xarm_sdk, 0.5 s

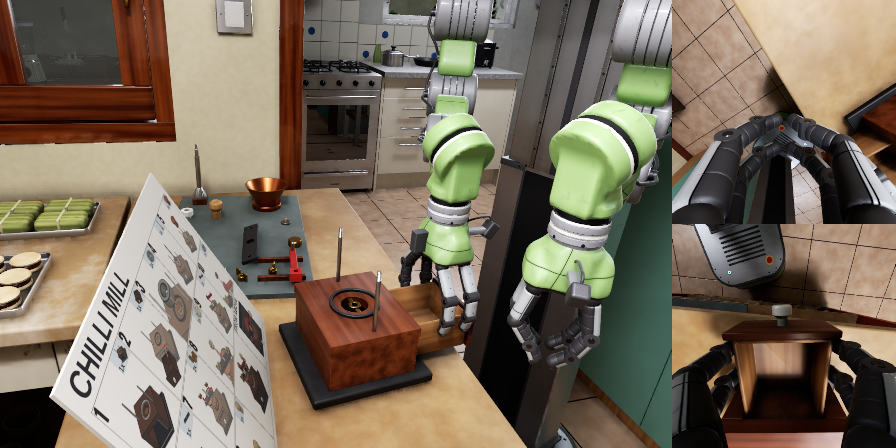R 430 142 67, 0 0 -100, 22 97 0, 95, tips 18 -57 147, 18 54 147, -18 54 147, -18 -57 147. L 435 329 116, 0 0 -100, 59 -81 0, 4, tips 18 10 147, 18 -10 147, -18 -10 147, -18 10 147. Base. Camera 935 569 490, -53 -74 -42, -82 57 5
right.set_servo_cartesian([430.5, 142.1, 67.0, -179.9, -0.2, 167.0])
right.set_gripper_position(640)
right.move_thumb(18.4, -56.6, 147.1)
right.move_index(18.4, 54.3, 146.9)
right.move_middle(-18.4, 54.2, 146.9)
right.move_ring(-18.4, -56.5, 146.6)
left.set_servo_cartesian([435.2, 329.0, 116.4, 180.0, 0.2, 36.1])
left.set_gripper_position(27)
left.move_thumb(18.4, 10.3, 146.9)
left.move_index(18.4, -9.8, 146.6)
left.move_middle(-18.4, -9.8, 146.6)
left.move_ring(-18.4, 10.1, 146.8)
base.move(0.0, 0.0, 0.0)

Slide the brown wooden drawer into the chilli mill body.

right.set_servo_cartesian([469.3, 133.6, 66.3, -179.9, 0.3, 167.0])
right.set_gripper_position(540)
right.move_thumb(18.4, -44.9, 147.9)
right.move_index(18.4, 36.5, 147.5)
right.move_middle(-18.4, 35.7, 147.5)
right.move_ring(-18.4, -36.1, 147.5)
left.set_servo_cartesian([435.4, 329.1, 116.3, 180.0, 0.2, 36.1])
left.set_gripper_position(24)
left.move_thumb(18.4, 10.1, 146.4)
left.move_index(18.4, -9.6, 147.0)
left.move_middle(-18.4, -9.6, 147.0)
left.move_ring(-18.4, 10.4, 147.0)
base.move(0.1, 0.0, 0.0)
